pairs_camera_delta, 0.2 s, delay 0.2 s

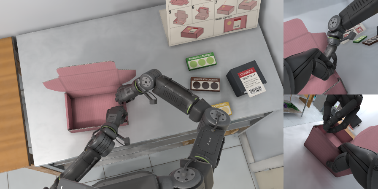R -67 30 1423, -7 31 95, -96 22 -15, 3, tips 14 37 102, 16 53 105, 4 52 104, -10 52 101, -23 51 91. L -64 78 1334, 36 0 93, 0 100 0, 0, tips 9 -34 101, 16 -39 104, 4 -42 105, -10 -42 102, -23 -43 92. Base. Camera 1402, 0 -29 -96

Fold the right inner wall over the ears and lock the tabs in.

R: position x=+0 y=+0 z=+0 rotation rx=+0.1 ry=+0.1 rz=+0.0 grip=-3 thumb thumb_x=+3 thumb_y=+28 thumb_z=-18 index index_x=+1 index_y=-17 index_z=-7 middle middle_x=+0 middle_y=-8 middle_z=-3 ring ring_x=+0 ring_y=-2 ring_z=-1 little little_x=+0 little_y=-1 little_z=+0 | L: position x=+5 y=+1 z=+7 thumb thumb_x=+3 thumb_y=+1 thumb_z=+2 index index_x=+2 index_y=-4 index_z=+1 middle middle_x=-1 middle_y=-1 middle_z=+0 little little_x=+0 little_y=+0 little_z=+0
